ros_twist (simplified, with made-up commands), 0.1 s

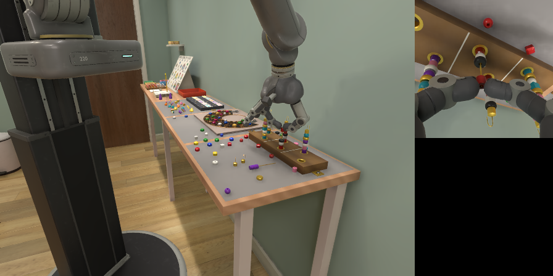R 528 344 894, -1 28 -96, -97 21 7, 4, tips 0 -17 158, 30 113 167, 0 10 160, -30 111 167. Base. Camera 693 -368 1138, -49 79 -36, 86 51 -3

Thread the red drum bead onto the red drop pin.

twist: {linear: {x: -0.001, y: -0.009, z: -0.079}, angular: {x: 0.00, y: 0.00, z: 0.00}}
gripper: {position: 0.000}
thumb: {thumb_x: 0.000, thumb_y: 0.000, thumb_z: 0.000}
index: {index_x: 0.000, index_y: 0.000, index_z: 0.000}
middle: {middle_x: 0.000, middle_y: 0.000, middle_z: 0.000}
ring: {ring_x: 0.000, ring_y: 0.000, ring_z: 0.000}
cmd_vel: {linear: {x: 0.000, y: 0.000}, angular: {z: 0.00}}
